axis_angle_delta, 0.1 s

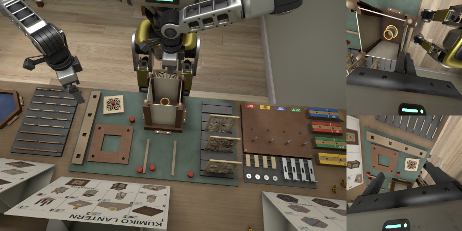R 407 -263 1083, 0 0 -100, -87 -50 0, 110. L 295 46 1064, -1 0 -100, -100 0 1, 4. Base. Camera 822 78 1746, -45 -1 -89, -8 100 3

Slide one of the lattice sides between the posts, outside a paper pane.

right position: 0.0 0.0 0.0
left position: 0.0 0.0 -2.2; rotation: -0.59 -0.77 0.25 0.1; gripper: 0.0
base: 0.0 0.0 0.0
